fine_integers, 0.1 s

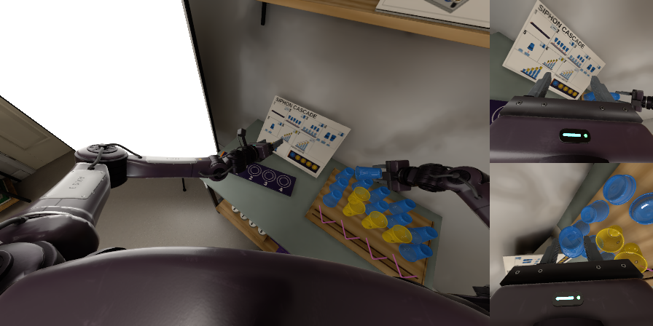R 537 -529 957, 57 5 -82, -81 -16 -57, 48. L 602 -66 1040, 74 -63 -26, -41 -72 56, 78. Base. Camera 127 4 1563, 56 5 -83, 9 -100 0
53664,-52921,95673,-20352,16998,-5952,4787,60159,-6643,103981,20327,-876,12282,7800,0,0,0

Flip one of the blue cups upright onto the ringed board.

53829,-47652,95338,-18740,15740,-4467,4760,58933,-9884,102697,19127,-1722,11851,7800,11,-13,0
